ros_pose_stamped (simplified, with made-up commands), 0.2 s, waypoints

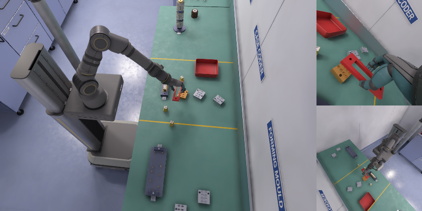R 524 116 120, 10 -1 -99, 99 -10 10, 33, tips 13 16 104, 19 62 105, 5 62 105. Base. Camera 549 -554 1142, -11 48 -87, 99 12 -6
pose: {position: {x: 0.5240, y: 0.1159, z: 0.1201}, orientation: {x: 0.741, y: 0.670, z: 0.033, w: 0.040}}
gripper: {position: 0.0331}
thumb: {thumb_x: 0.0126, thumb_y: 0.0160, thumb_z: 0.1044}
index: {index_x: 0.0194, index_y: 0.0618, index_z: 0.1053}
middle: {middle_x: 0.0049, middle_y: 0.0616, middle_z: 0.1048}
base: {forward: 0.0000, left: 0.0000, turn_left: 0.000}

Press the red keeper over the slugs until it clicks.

pose: {position: {x: 0.4450, y: 0.1870, z: 0.1001}, orientation: {x: 0.714, y: 0.697, z: 0.046, w: 0.054}}
gripper: {position: 0.0181}
thumb: {thumb_x: 0.0137, thumb_y: 0.0319, thumb_z: 0.1012}
index: {index_x: 0.0187, index_y: 0.0540, index_z: 0.1039}
middle: {middle_x: 0.0055, middle_y: 0.0541, middle_z: 0.1027}
base: {forward: 0.0000, left: -0.0005, turn_left: 0.000}
